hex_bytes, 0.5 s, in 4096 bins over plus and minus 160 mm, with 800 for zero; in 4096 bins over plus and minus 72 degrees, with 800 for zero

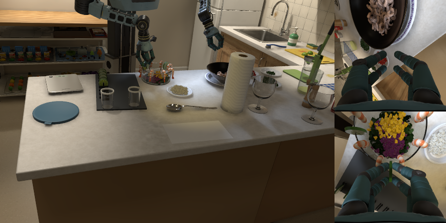R -71 531 1530, 10 99 14, 78 1 -63, 2, tips 18 -8 131, 19 11 131, -19 10 131, -19 -9 131. L 376 495 1851, 49 81 -32, -66 58 47, 15, tips 19 16 131, 19 -15 131, -19 -16 131, -19 15 131. Base. Camera 1570, 4 47 88, 100 -9 0

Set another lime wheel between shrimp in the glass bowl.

81E8108D8800800800FFF800800800800800800800800800800800800800800800800800800DE5800800800800800800800800800800800800800800800
